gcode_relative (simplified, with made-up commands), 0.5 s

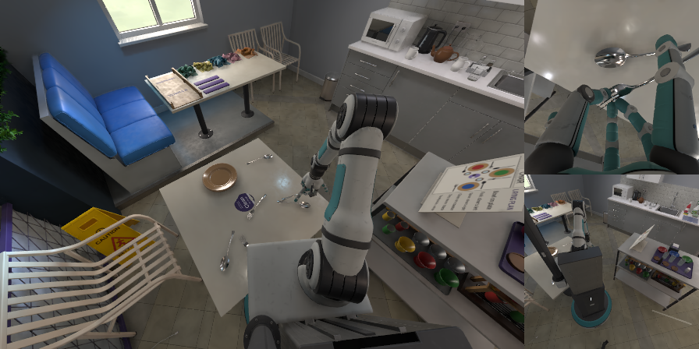R 498 -128 90, 0 0 -100, 97 24 0, 11, tips 0 -15 147, 94 -31 143, 7 12 147, -6 10 147, -96 -31 142. Base. Head -5 54. Camera 16 180 947, 58 -5 -81, -9 -100 0

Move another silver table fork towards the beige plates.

G91 G1 X2.6 Y46.3 Z48.7 A0.0 B0.4 C1.5 S0.0
M100 (index) -4.3 2.0 1.4
M100 (little) 2.3 1.4 1.1
